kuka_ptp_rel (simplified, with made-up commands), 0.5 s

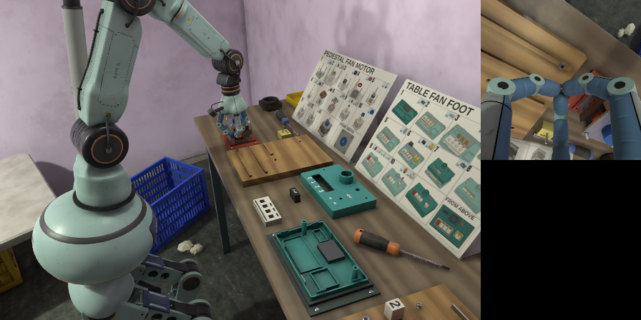R joints -21 10 118 -6 43 -65, 363 141 93, 0 0 -100, 0 100 0, 4, tips 0 -10 132, 10 5 132, -9 5 133. Torso joints 190. Base. Camera 107 -934 633, 20 84 -50, 95 -29 -9

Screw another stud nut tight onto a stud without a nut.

PTP_REL {A1 -12.17, A2 3.55, A3 -12.47, A4 -2.04, A5 9.91, A6 9.76}
GRIP(0.0)
